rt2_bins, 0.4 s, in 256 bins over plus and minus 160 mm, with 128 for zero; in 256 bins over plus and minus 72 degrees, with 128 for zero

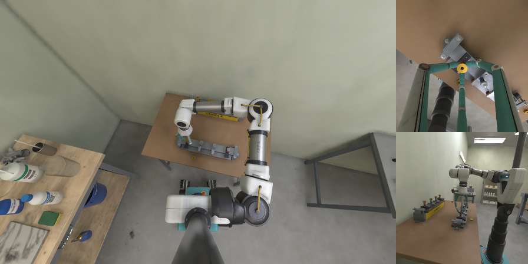R 420 80 104, 0 0 -100, 0 -100 0, 21, tips 0 -17 199, 15 8 199, -15 9 199. Base. Camera 59 -3 1027, 41 1 -91, 2 -100 0

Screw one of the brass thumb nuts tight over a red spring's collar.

0 128 129 128 128 128 38 246 128 129 128 126 127 127 130 127 127 128 128 128
